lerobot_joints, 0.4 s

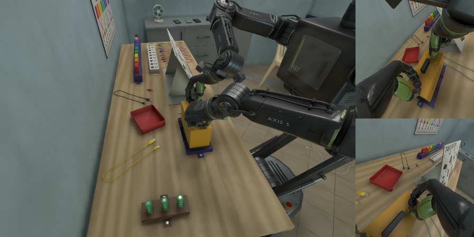R joints 105 14 -110 99 73 -98 160, 508 -70 138, 26 12 -96, 34 -94 -2, 26, tips 15 27 124, 24 65 126, 6 72 125, -10 40 66, -22 39 60. L joints 100 41 -106 96 106 -40 13, 512 70 140, -19 -23 -96, -75 66 -1, 23, tips 15 -28 124, 24 -65 126, 6 -66 125, -10 -40 66, -21 -39 60. Torso joints 375. Base. Camera 671 503 566, -13 -73 -67, -98 18 0
{"right_j1.pos": 105.1, "right_j2.pos": 13.5, "right_j3.pos": -109.6, "right_j4.pos": 99.4, "right_j5.pos": 73.3, "right_j6.pos": -98.4, "right_j7.pos": 159.6, "right_grip.pos": 27, "right_thumb_x.pos": 14.9, "right_thumb_y.pos": 26.9, "right_thumb_z.pos": 123.9, "right_index_x.pos": 23.8, "right_index_y.pos": 64.6, "right_index_z.pos": 125.6, "right_middle_x.pos": 6.3, "right_middle_y.pos": 71.6, "right_middle_z.pos": 125.0, "right_ring_x.pos": -9.8, "right_ring_y.pos": 40.0, "right_ring_z.pos": 66.0, "right_little_x.pos": -21.5, "right_little_y.pos": 39.3, "right_little_z.pos": 59.7, "left_j1.pos": 100.2, "left_j2.pos": 40.9, "left_j3.pos": -106.2, "left_j4.pos": 95.9, "left_j5.pos": 106.1, "left_j6.pos": -40.0, "left_j7.pos": 12.6, "left_grip.pos": 23, "left_thumb_x.pos": 14.8, "left_thumb_y.pos": -27.8, "left_thumb_z.pos": 124.0, "left_index_x.pos": 23.7, "left_index_y.pos": -65.0, "left_index_z.pos": 125.9, "left_middle_x.pos": 6.0, "left_middle_y.pos": -65.5, "left_middle_z.pos": 125.2, "left_ring_x.pos": -9.9, "left_ring_y.pos": -40.3, "left_ring_z.pos": 65.7, "left_little_x.pos": -21.4, "left_little_y.pos": -39.0, "left_little_z.pos": 59.7, "t1.pos": 375.5, "forward.pos": 0.0, "left.pos": 0.0, "turn_left.pos": 0.0}

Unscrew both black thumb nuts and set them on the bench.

{"right_j1.pos": 107.0, "right_j2.pos": 19.2, "right_j3.pos": -111.5, "right_j4.pos": 107.1, "right_j5.pos": 66.5, "right_j6.pos": -89.6, "right_j7.pos": 149.3, "right_grip.pos": 7, "right_thumb_x.pos": 18.0, "right_thumb_y.pos": 52.5, "right_thumb_z.pos": 115.1, "right_index_x.pos": 21.9, "right_index_y.pos": 49.4, "right_index_z.pos": 120.6, "right_middle_x.pos": 6.3, "right_middle_y.pos": 58.6, "right_middle_z.pos": 121.1, "right_ring_x.pos": -9.8, "right_ring_y.pos": 40.0, "right_ring_z.pos": 64.0, "right_little_x.pos": -21.5, "right_little_y.pos": 39.3, "right_little_z.pos": 57.7, "left_j1.pos": 102.1, "left_j2.pos": 41.1, "left_j3.pos": -108.7, "left_j4.pos": 98.4, "left_j5.pos": 101.3, "left_j6.pos": -37.7, "left_j7.pos": 21.4, "left_grip.pos": 4, "left_thumb_x.pos": 17.7, "left_thumb_y.pos": -53.2, "left_thumb_z.pos": 115.3, "left_index_x.pos": 21.7, "left_index_y.pos": -50.2, "left_index_z.pos": 121.1, "left_middle_x.pos": 6.0, "left_middle_y.pos": -53.1, "left_middle_z.pos": 120.5, "left_ring_x.pos": -9.9, "left_ring_y.pos": -40.3, "left_ring_z.pos": 62.7, "left_little_x.pos": -20.4, "left_little_y.pos": -39.0, "left_little_z.pos": 56.7, "t1.pos": 376.0, "forward.pos": 0.0, "left.pos": 0.0, "turn_left.pos": 0.0}
